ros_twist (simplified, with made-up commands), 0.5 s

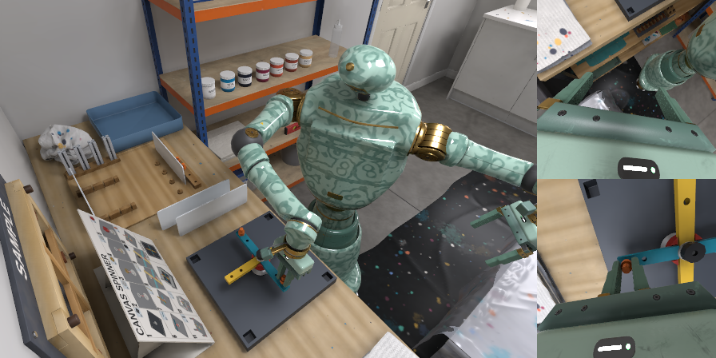R 589 -41 119, 17 -9 -98, -48 -88 0, 19. L 361 411 274, 15 -54 -83, -96 -27 1, 110. Base. Camera 1047 73 934, -68 -26 -68, -40 91 4

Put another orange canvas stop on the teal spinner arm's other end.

right_twist: {linear: {x: -0.007, y: 0.004, z: -0.025}, angular: {x: -0.01, y: -0.02, z: 0.04}}
right_gripper: {position: 0.015}
left_twist: {linear: {x: 0.000, y: 0.000, z: 0.000}, angular: {x: 0.00, y: 0.00, z: 0.00}}
left_gripper: {position: 0.110}
cmd_vel: {linear: {x: 0.000, y: 0.000}, angular: {z: 0.000}}
